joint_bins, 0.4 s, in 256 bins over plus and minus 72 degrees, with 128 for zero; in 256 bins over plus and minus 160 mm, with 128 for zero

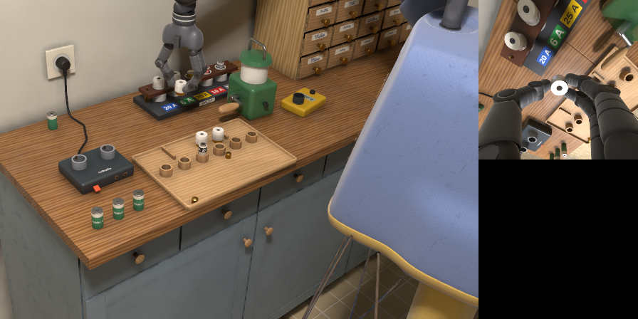R joints 129 14 -130 108 -51 27 -16, 717 -9 993, 0 1 -100, -96 -29 -1, 24, tips 0 -24 176, 15 22 178, -15 22 178. Torso joints 628. Camera -201 1221 1817, 41 -71 -57, -83 -55 9

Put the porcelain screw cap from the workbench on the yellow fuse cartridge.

136 128 110 126 142 133 56 15 128 128 128 128 128 128 128 128 128 129
